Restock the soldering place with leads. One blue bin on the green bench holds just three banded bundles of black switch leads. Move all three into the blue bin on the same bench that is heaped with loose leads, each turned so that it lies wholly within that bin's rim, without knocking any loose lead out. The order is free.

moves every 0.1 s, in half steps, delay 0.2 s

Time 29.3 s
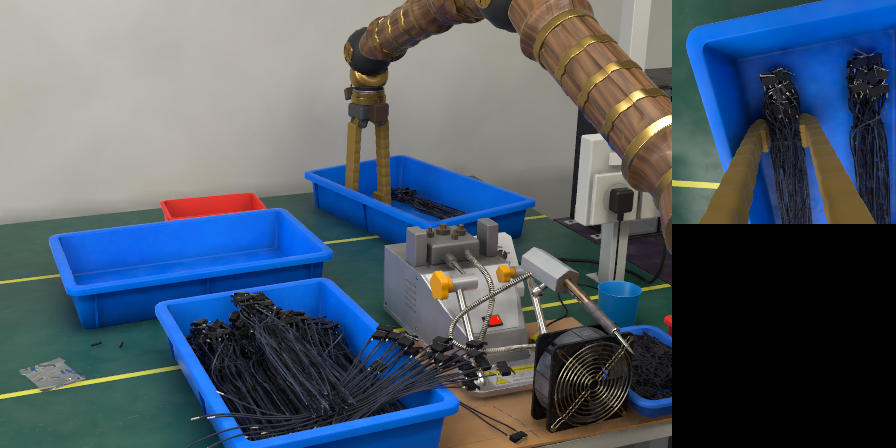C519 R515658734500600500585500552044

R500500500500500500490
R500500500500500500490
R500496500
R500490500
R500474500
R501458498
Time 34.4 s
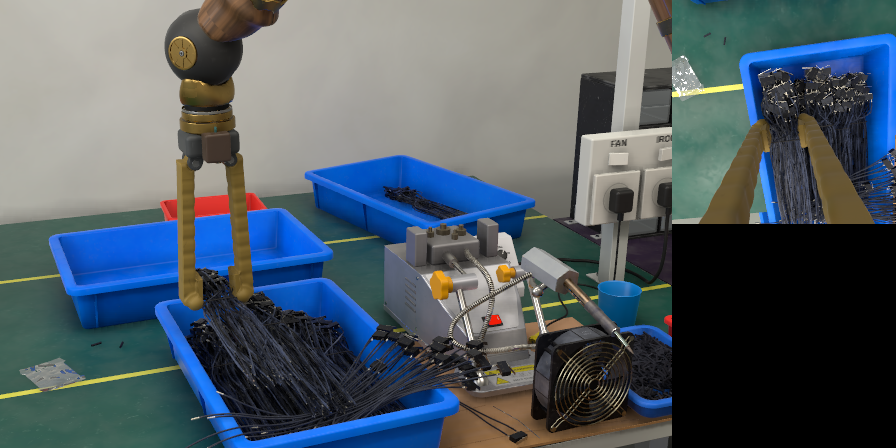C519 R460631552501600500592499538042

hold
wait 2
R500500500
R500504500
R502508501
R503510500
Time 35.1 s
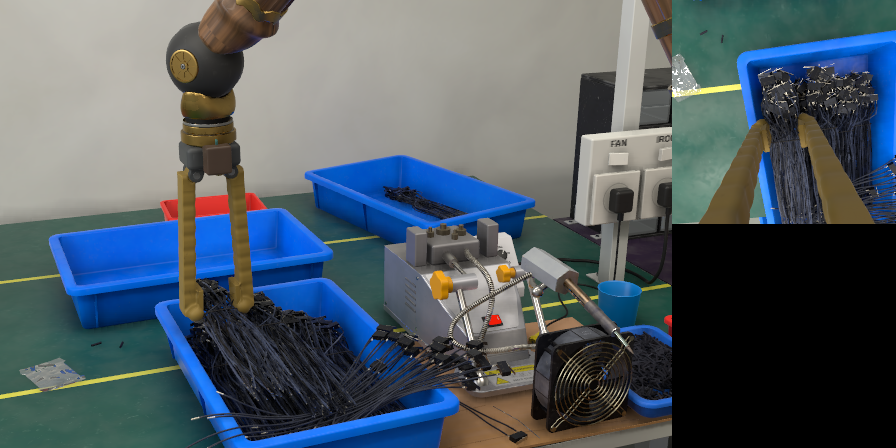C519 R460633552500600500592499538042

R501510498
R500508500
R500508500
R500508500
R500508500
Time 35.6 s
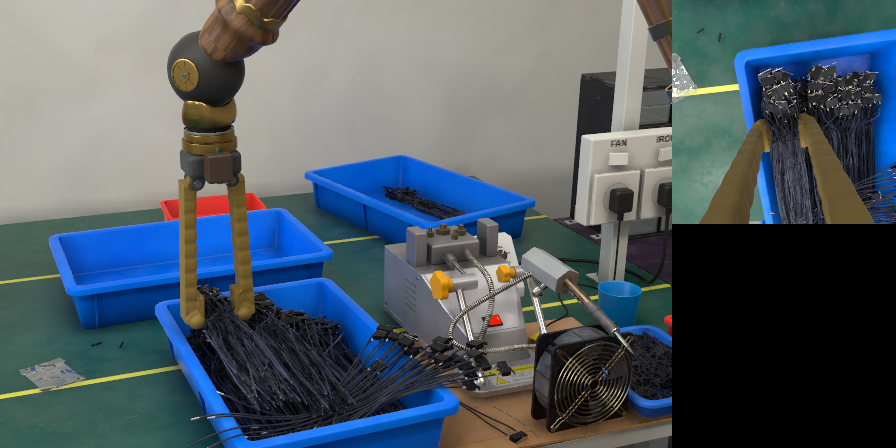C519 R460636552500600500592499538042

R500508500
R500508500
R500508500
R500508500
R501510498
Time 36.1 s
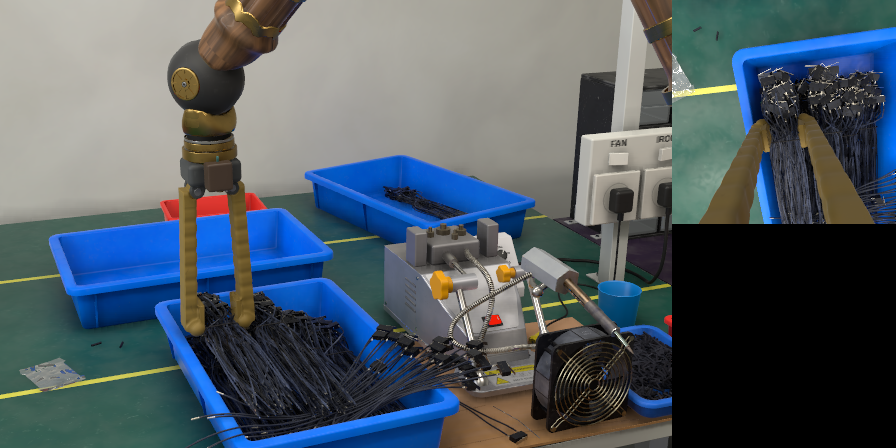C519 R460639552501600500592499538042

R501510498
R500508500
R500498500
hold
hold
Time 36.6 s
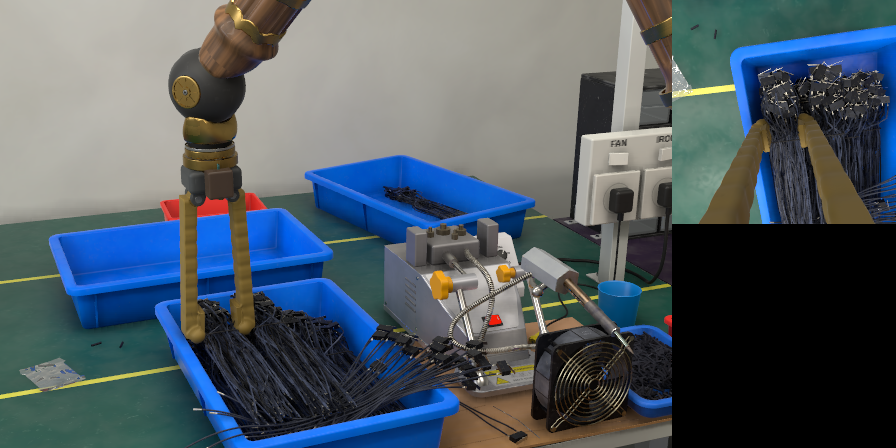C519 R460641552500600500592500538042

hold
hold
hold
R502500501500500500510
R502500501500502500507
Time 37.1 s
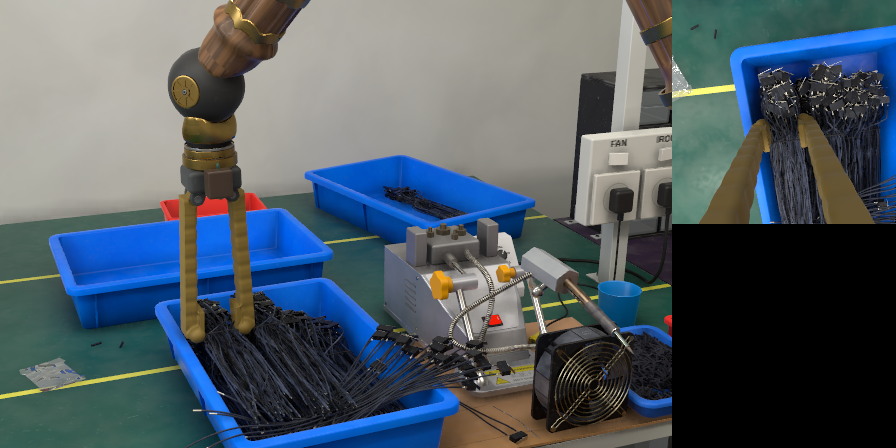C519 R460641552500600500592500538042

hold
R500500500500500500500
hold
hold
R501498498
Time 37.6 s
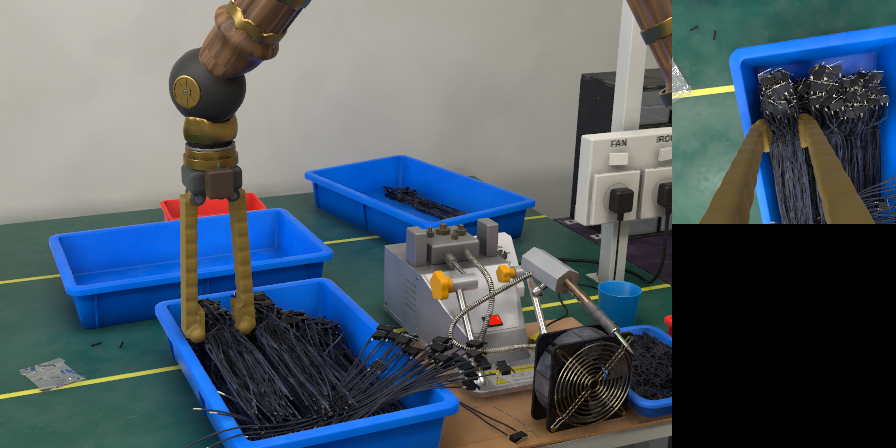C519 R460641552500600500593500538048

R501482498
R500462500
R501438506
R505420511
R512412531
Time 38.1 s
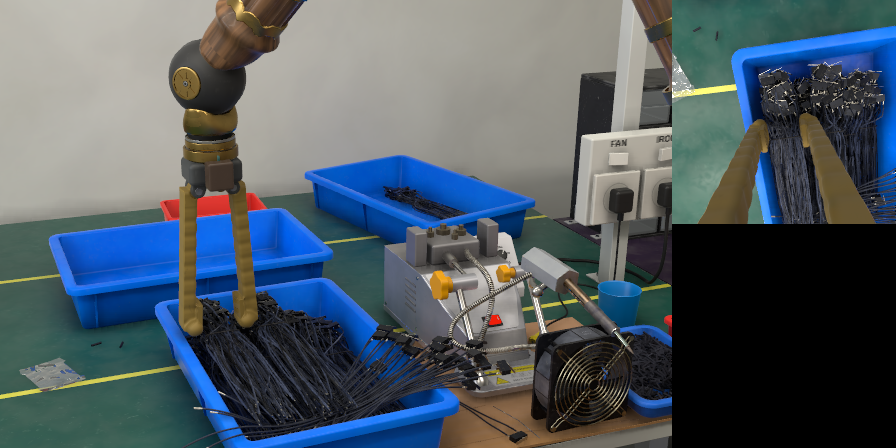C519 R460635552500600500593500538049

R521418554
R531440578
R539468594501498498500
R543488602501496498500
R544496604501496498500
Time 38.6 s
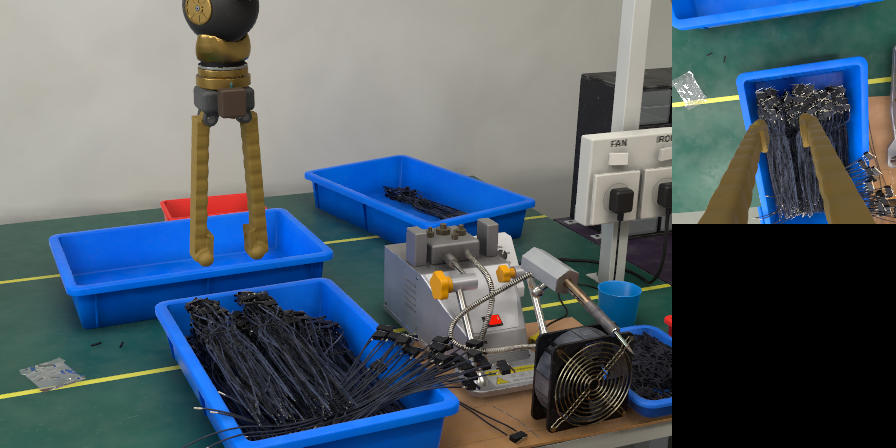C519 R466615566500600500593500538049

R544500604501496498500
R544502604
R544502604504496498500
R541500605504496498500
R542500603503496500500
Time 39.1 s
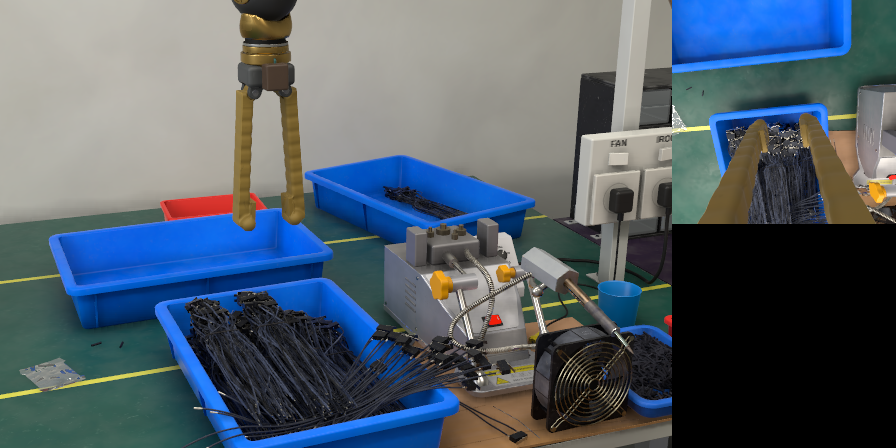C519 R477614594500600499591501541049

R544500604503496500500
R544500604504496498500
R544502604504496498500
R544500604503496500500
R542500603503496500500
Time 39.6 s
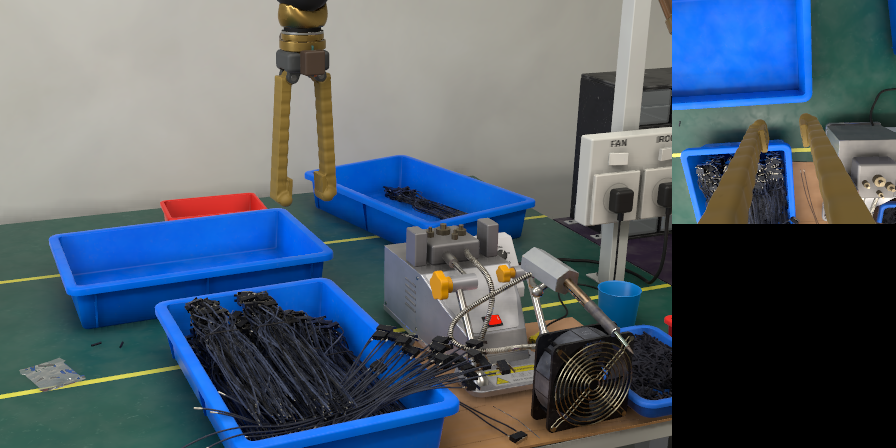C519 R489614623500600499589501545049

R542500603504496498500
R542500603504496498500
R542500603501496498500
R542500603503496500500
R542502603503496500500
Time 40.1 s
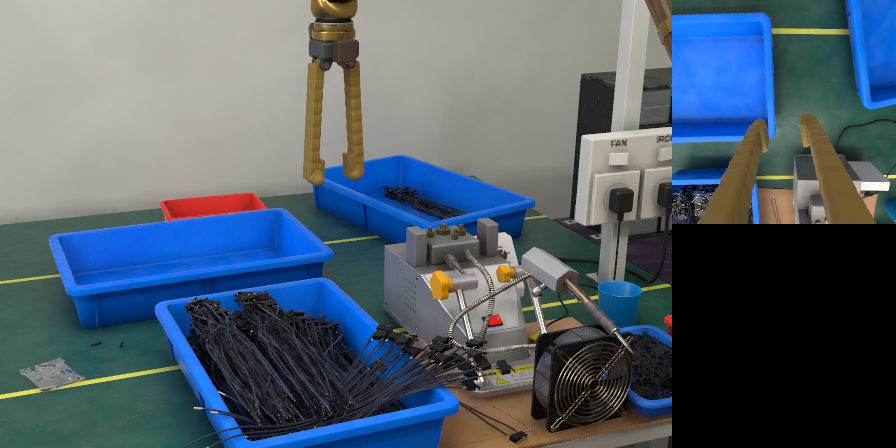C519 R501614652500600499588501548049

R542500603503496500500
R544500604
R542500603504496498500
R542500603
R542498603503496500500
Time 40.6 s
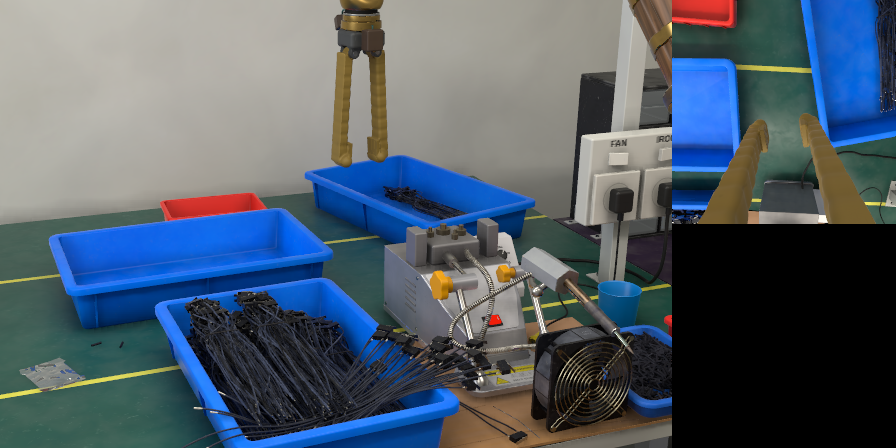C519 R511614677500600499586501551049

R542500603503496500500
R544502604503496500500
R543502602503496500500
R542500603503496500500
R542502603503496500500
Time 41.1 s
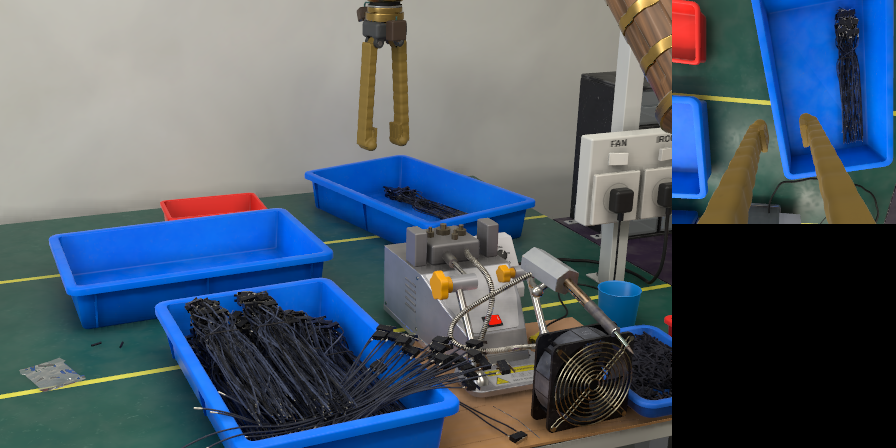C519 R523614706500600499584500554049

R542508603
R540516602503498500500
R538528598
R533540585503498500500
R527550568
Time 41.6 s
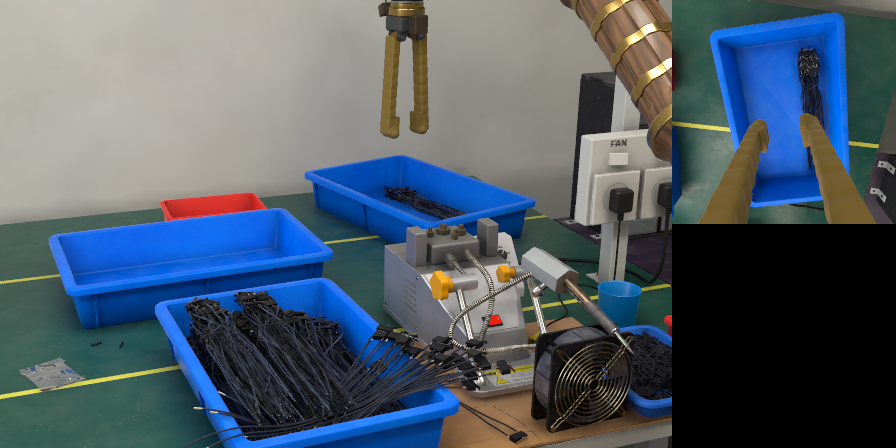C519 R535617737500600499582500557049

R518554547
R512554528
R505542513
R501528506
R499514502
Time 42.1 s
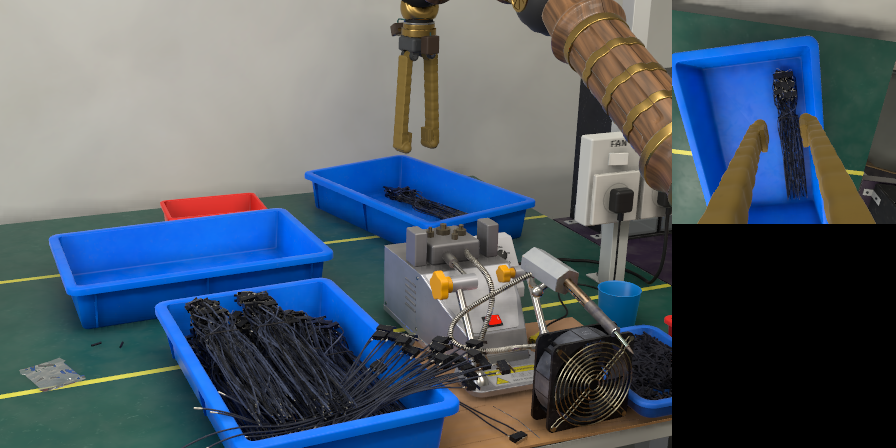C519 R541630751500600499582500557049

hold
hold
R498514496500500500509
R493530495
R493546495
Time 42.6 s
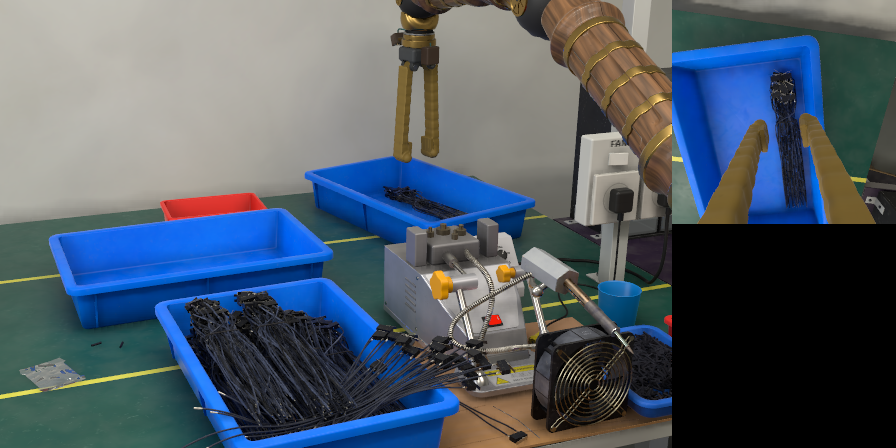C519 R541633751500600500582500557049

R495556497
R497564498
R498558499
R501546498
R502534501
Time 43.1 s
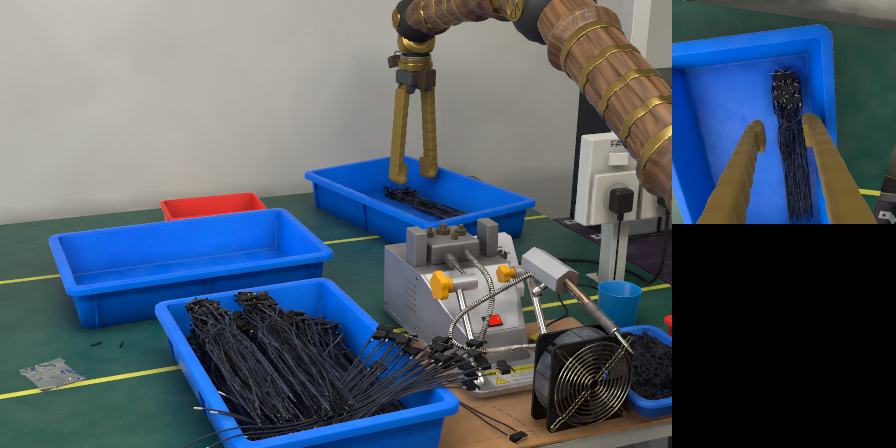C519 R540648750500600500582500557058

R500524500
R498518499
R497510498
R495506497
R492504494
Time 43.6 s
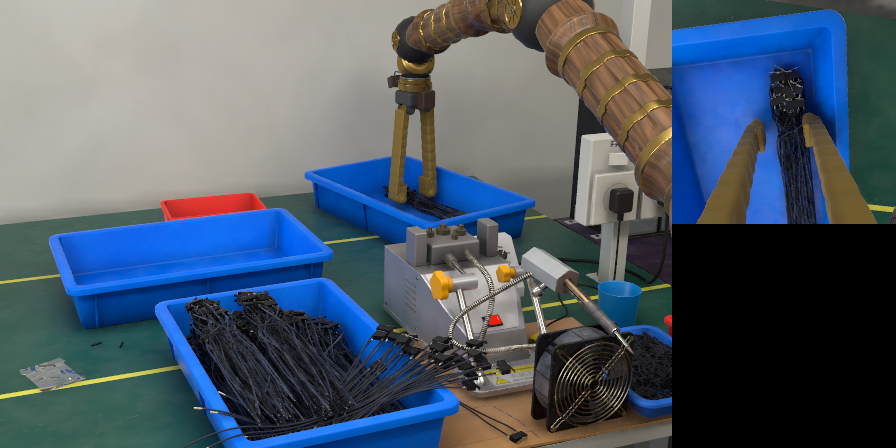C519 R540655750500600500582500557058

R490496493
R493490495
R498486499
R503488502
R508492506500498500500
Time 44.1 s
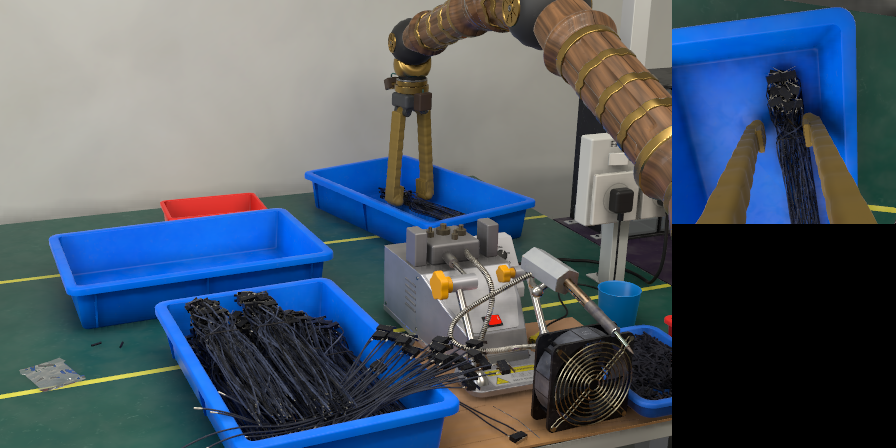C519 R538655749500600500582500557058

R508500506500496500500
R507506505500496500500
R503514502
R502518501500498500500
R501518498
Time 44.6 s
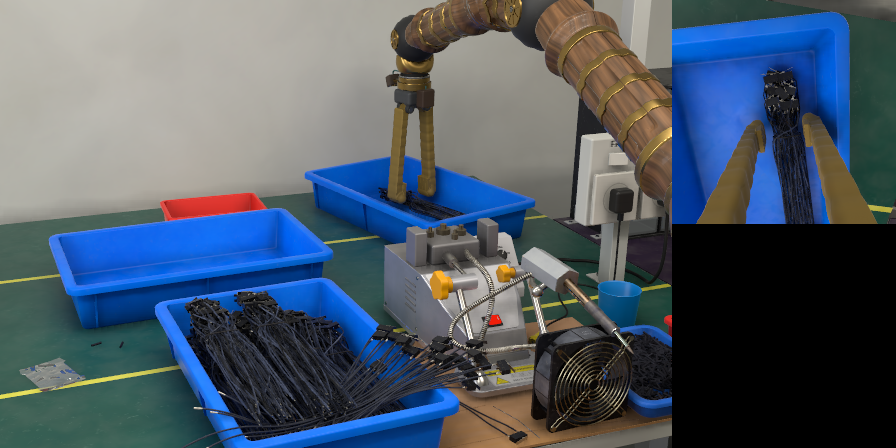C519 R540655750500600500580500559058

R501512498
hold
hold
R500500500
hold
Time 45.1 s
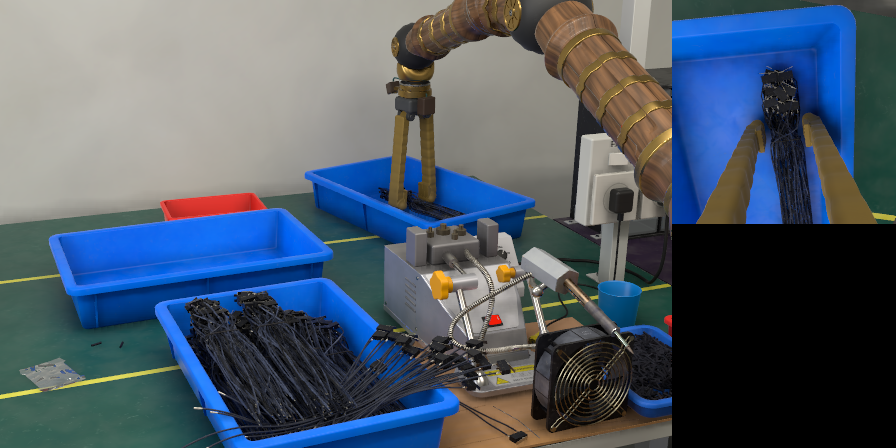C519 R540658750500600500580500560058

R500500500500500500460
R500498500500500500460
R500498500500500500460
hold
R500500500500500500460
R500500500500500500460
R500500500500500500460
R500500500500500500490
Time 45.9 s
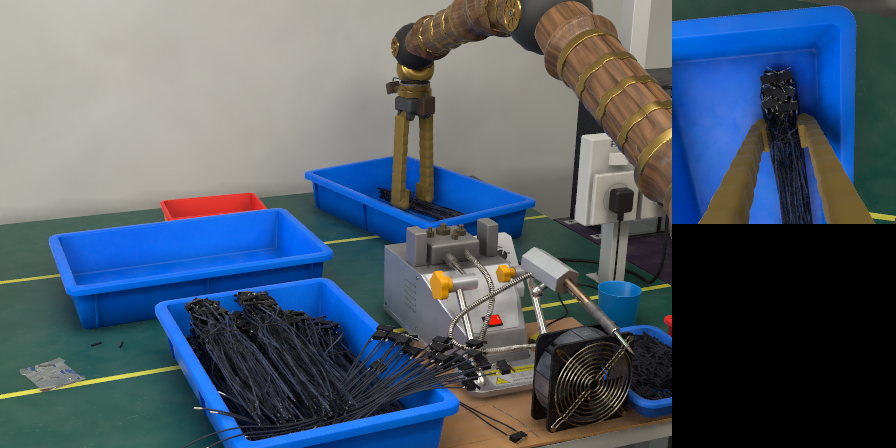C519 R540658750500600500580500560043

R500500500500500500490
R500496500500500500490
R500490500
R500474500
R501456498
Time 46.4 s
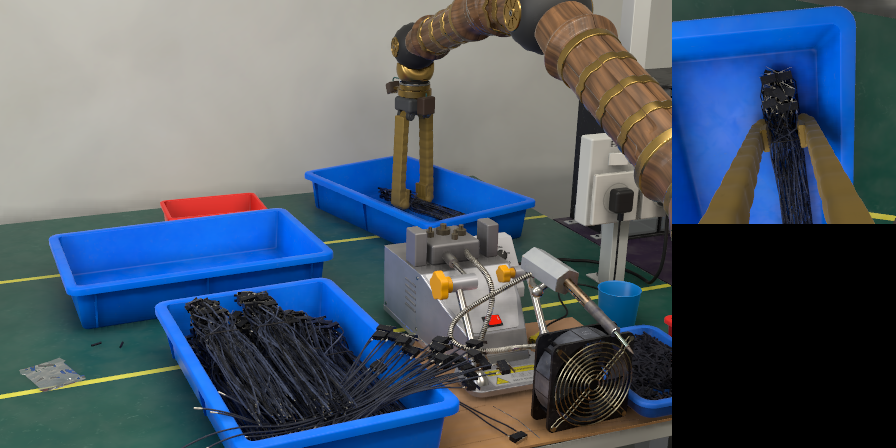C519 R540658750500600500580500560042

R500432500
R500412500
R501398498
R498392496
R496392482
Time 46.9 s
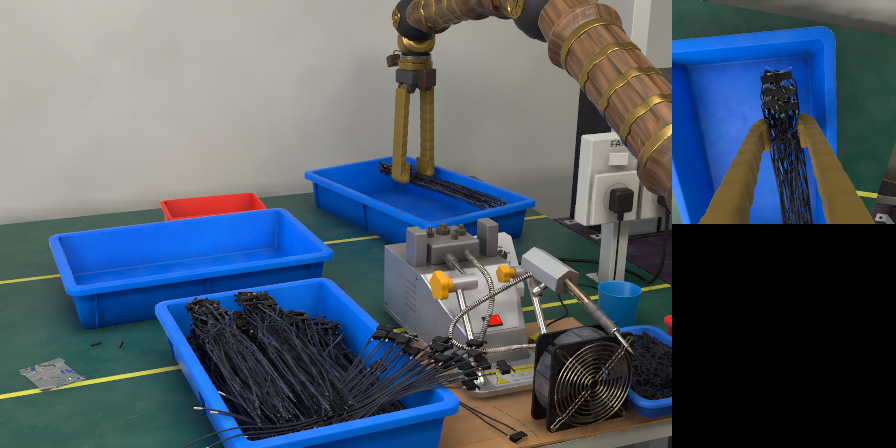C519 R540638750500600501580500560042

R491394464
R485402448498502499500
R483412434498504499500
R479424422
R475434411497504500500
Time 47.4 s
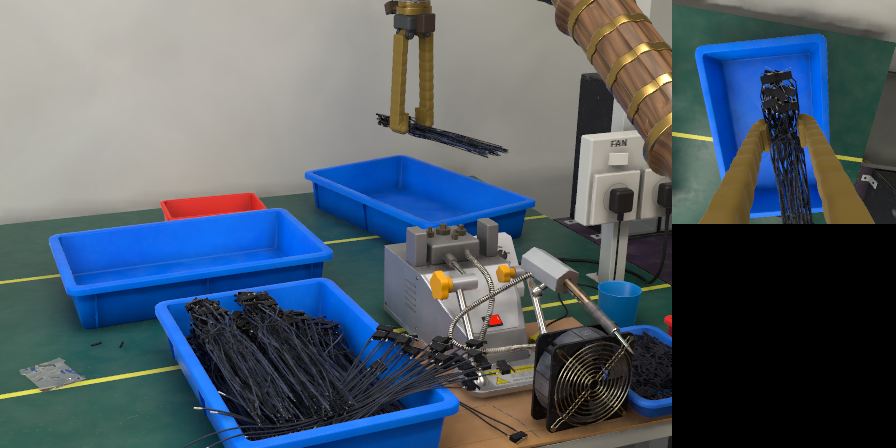C519 R537611739500600501581499559042

R475448404
R474460398498504499500
R472472394498504499500
R473480393497504500500
R471486392496504499500
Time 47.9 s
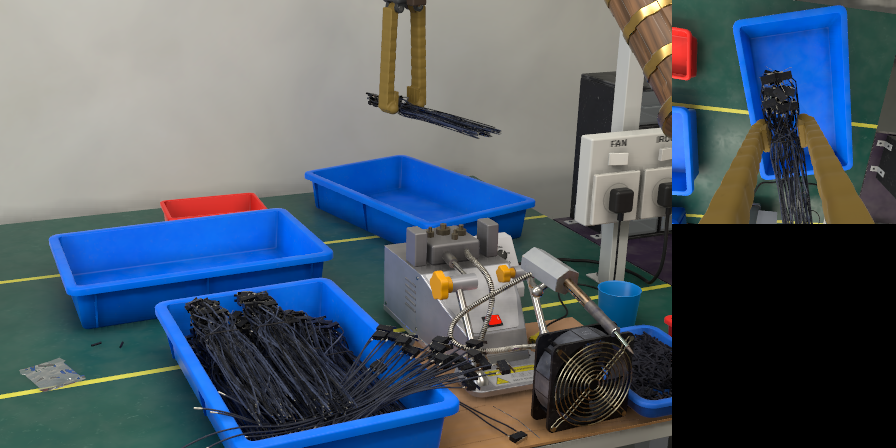C519 R530599713501600502583499556042

R471492392496504499500
R471496392497504500500
R472498394497504500500
R472498394497504500500
R471498392496504499500
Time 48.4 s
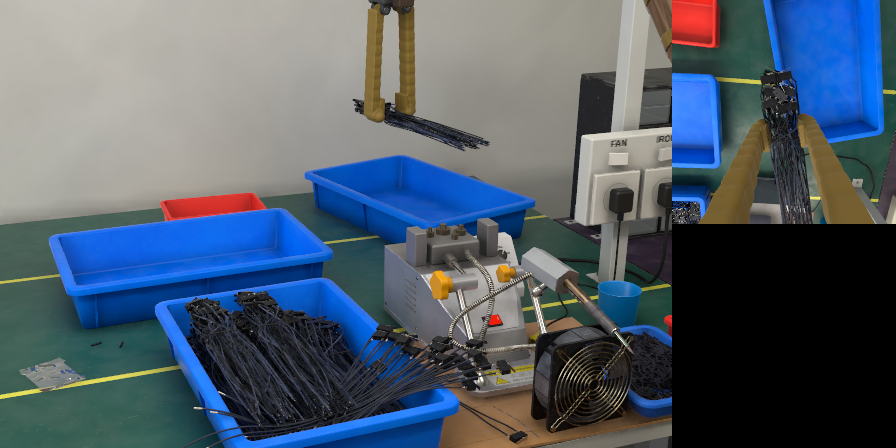C519 R522597683500600502585499552042

R473496390496504499500
R473496393497506500500
R471496392
R471498392496504499500
R470498393496504499500
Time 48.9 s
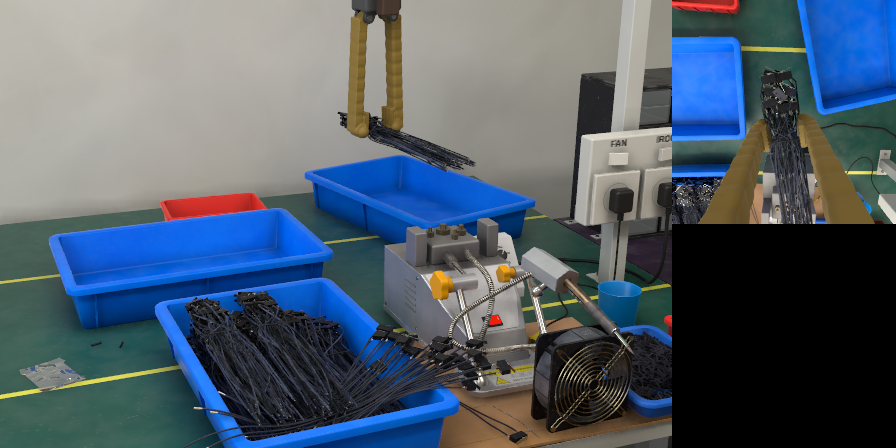C519 R515597653500600502588499548042

R470498393497504500500
R473498393497504500500
R473498393497504500500
R471498392497504500500
R470498393494504501500
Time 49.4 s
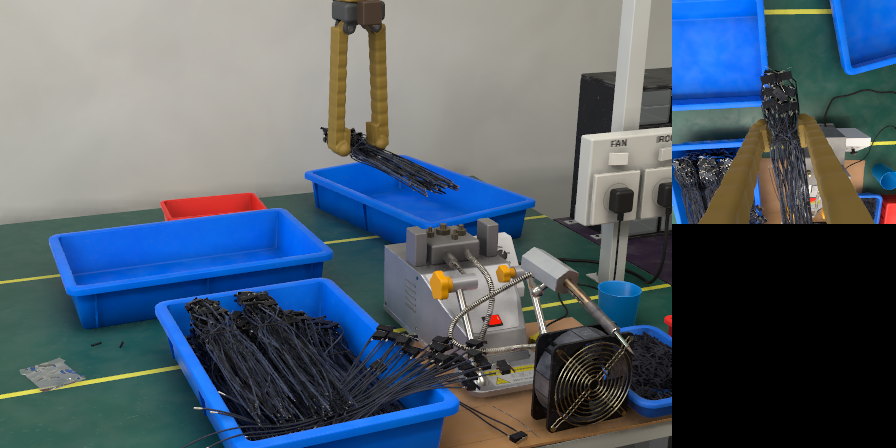C519 R507597623501600502590499544042

R470498393494504501500
R471500392497504500500
R473508393497504500500
R472516394496504502500
R471530399494504501500
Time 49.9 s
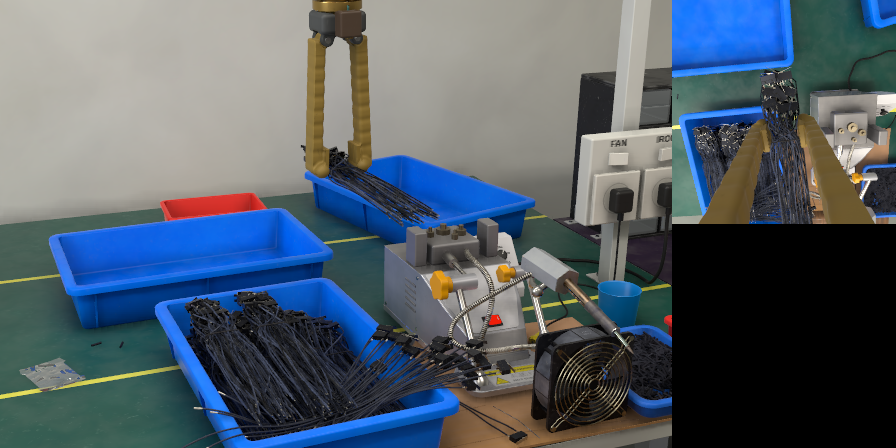C519 R499598594501600502591498541042

R474544405497504500500
R478564416
R481578430496502502500
R486584451
R492580470
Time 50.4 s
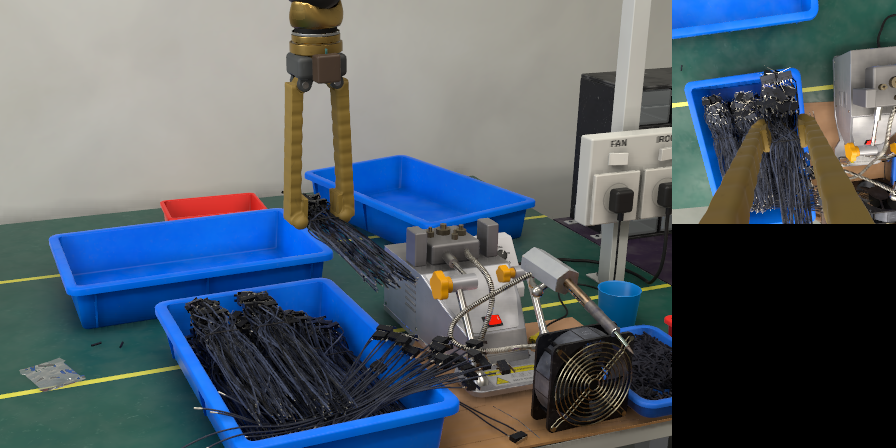C519 R493613569501600501593499538042

R494570484
R499558492
R500540497
R501528498
R500512500
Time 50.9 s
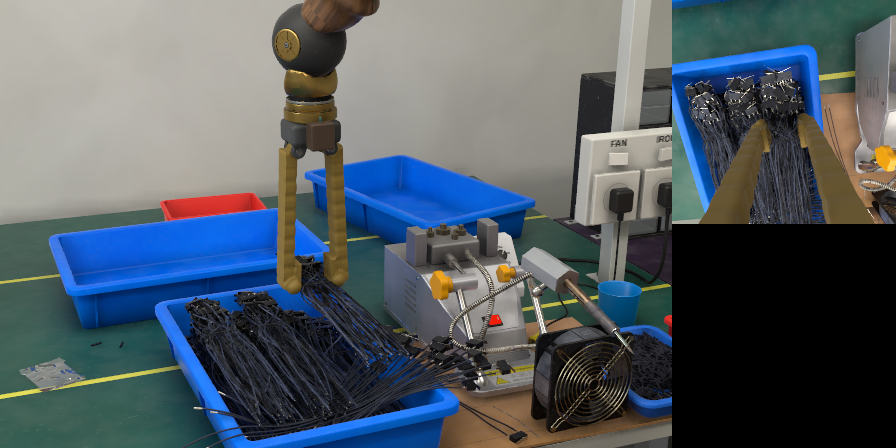C519 R491631565500600500593500538042

R500502500
hold
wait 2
R500502500
R500508500
R500510500
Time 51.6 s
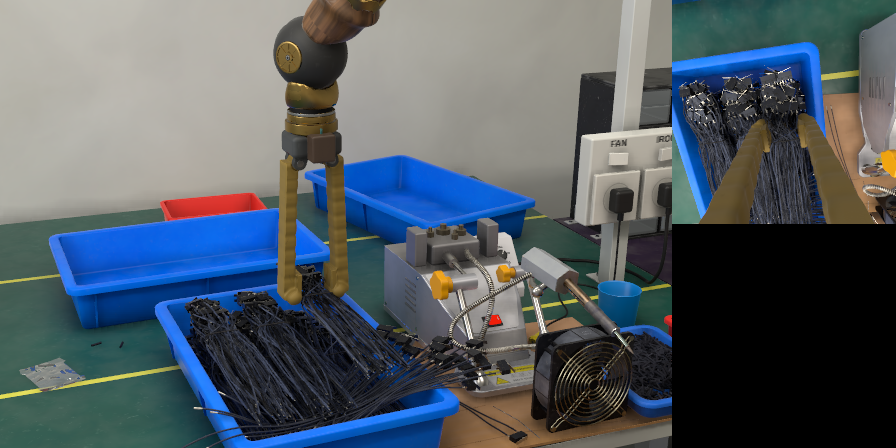C519 R491633564500600500593500538042

R500508500
R500508500
R500510500
R500510500
R500508500
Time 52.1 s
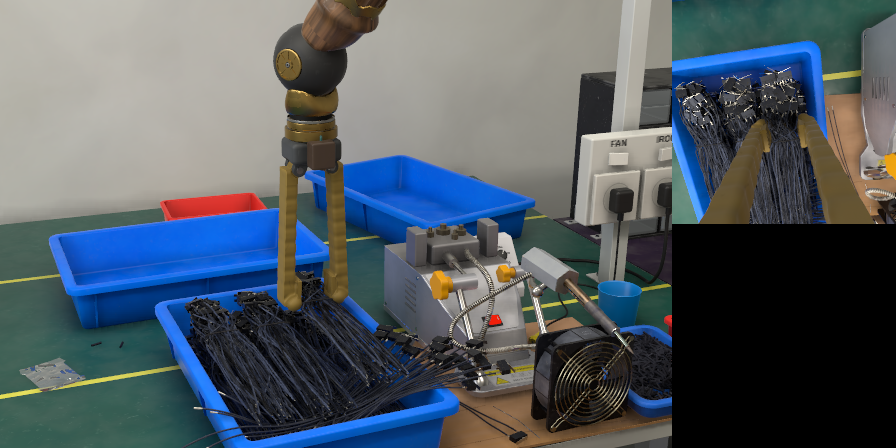C519 R491636565500600500593500538042

R500508500
R500508500
R500508500
R500508500
R500508500
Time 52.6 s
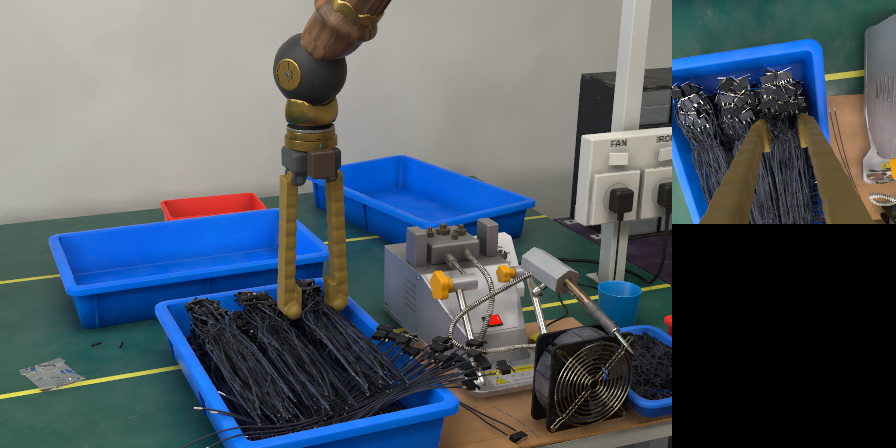C519 R491638565500600500593500538042

R500510500
R500498500500500500500
R502498501501500498500
R501500498
hold
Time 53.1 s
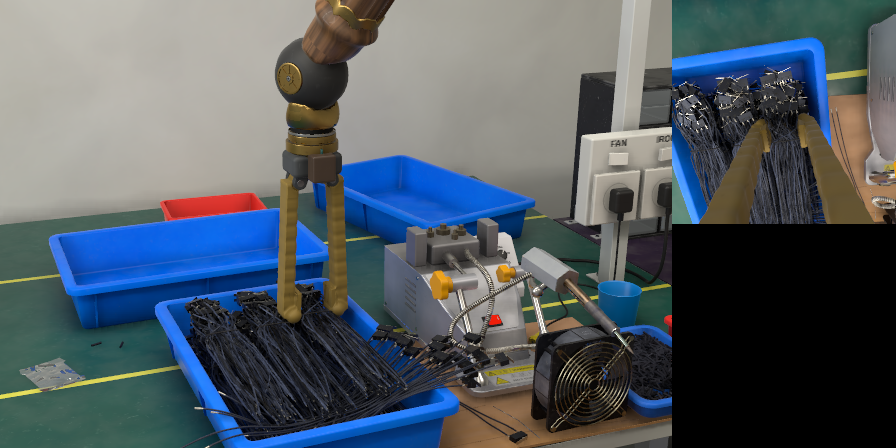C519 R491639565500600499593500537042

hold
hold
hold
hold
hold
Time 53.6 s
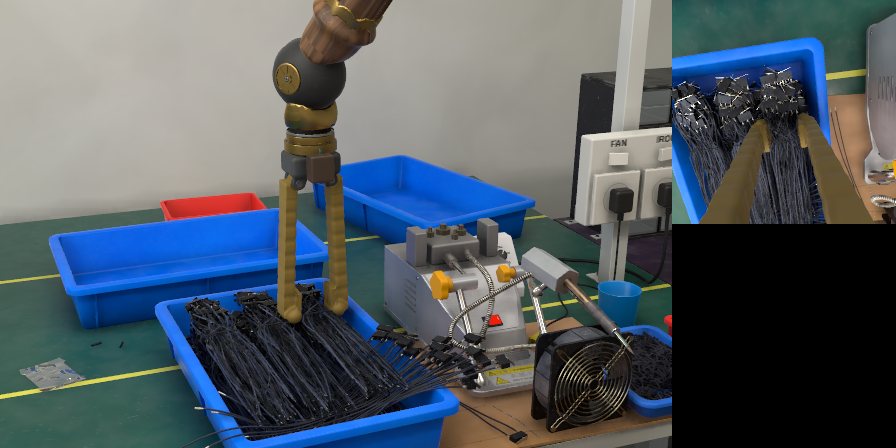C519 R491639564500600499593500537042

R500500500502500501510
R500500500502498501507
hold
hold
hold
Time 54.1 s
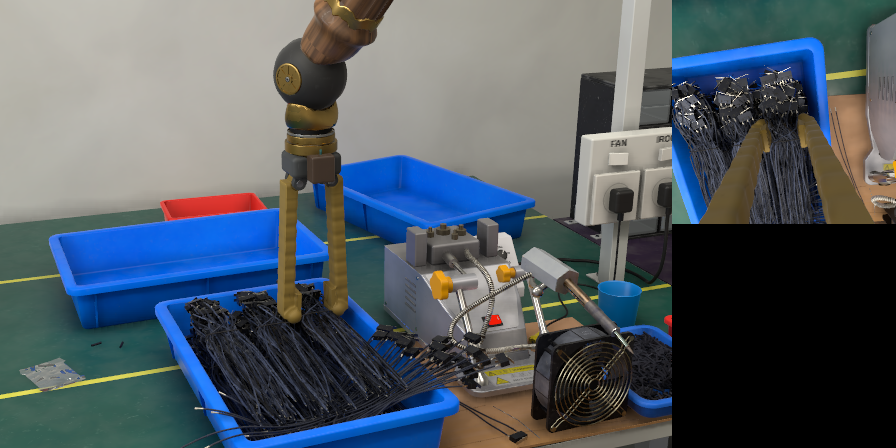C519 R491639564500600500593500538045

hold
R500490500
R500472500
R500448500500500500540
R498426499500500500540
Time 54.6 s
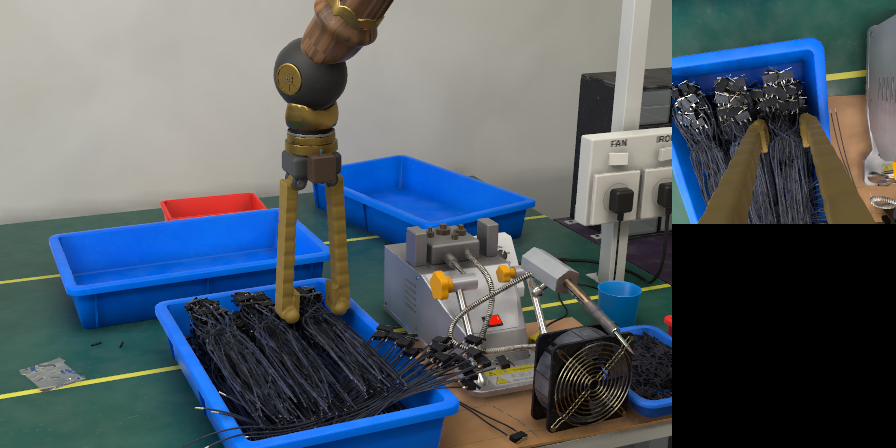C519 R491639564500600500592500538049

R497410493498500499540
R497398483498500499540
R495396469500502500540
R494402454500500500540
R490410441498500499540
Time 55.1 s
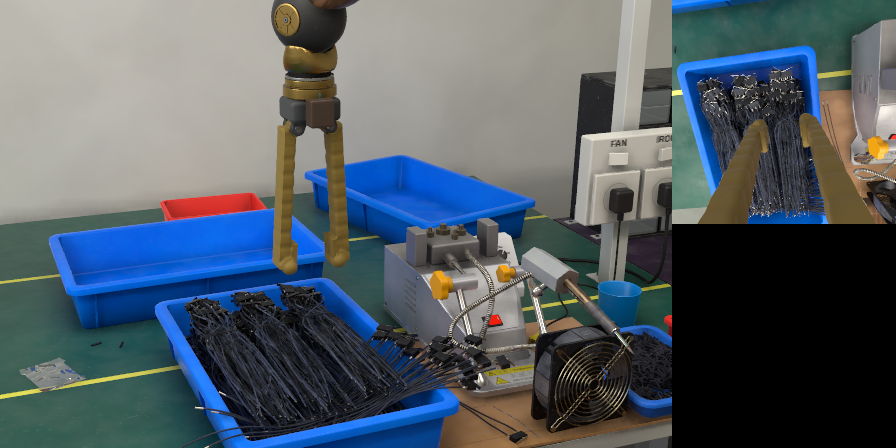C519 R491615562500600500593500538054

R487416432498500499540
R488424428498500499540
R489432433498500499540
R490444444498500499540
R492454455497500500538
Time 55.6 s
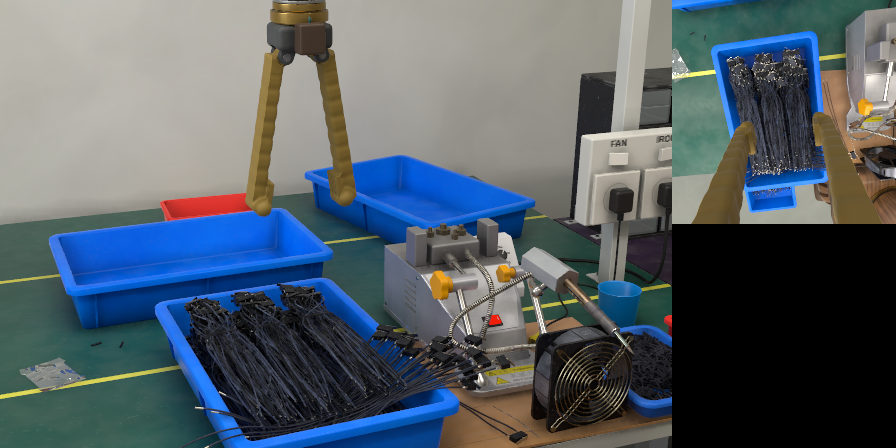C519 R488592545500600501593499538098

R494466464
R496476475
R498486486
R499494494
R498498499
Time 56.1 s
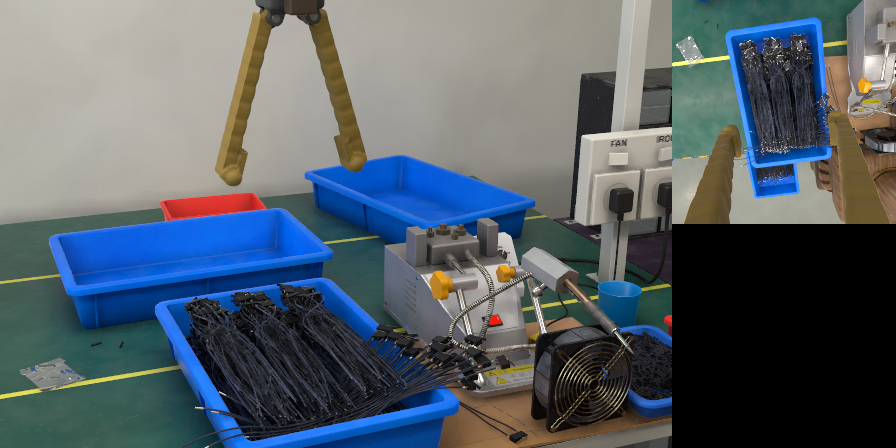C519 R486581534500600501593500538140

R500498500498500499500
R500500500
hold
hold
hold
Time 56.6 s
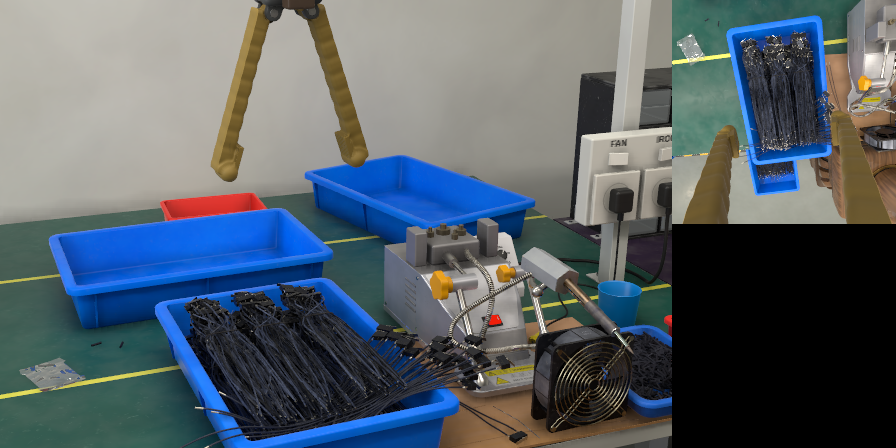C519 R486581534500600500593500538140

hold
hold
hold
hold
hold
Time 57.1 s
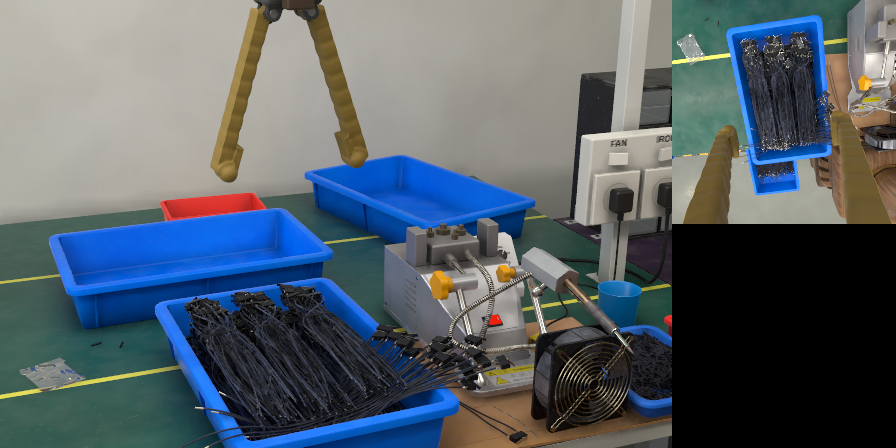C519 R486581534500600500593500538140

hold
hold
hold
hold
hold
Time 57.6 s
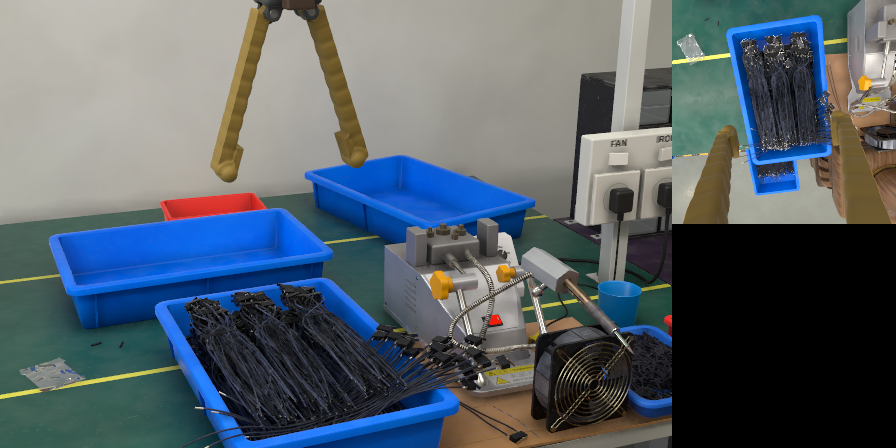C519 R486581534500600500593500538140

done
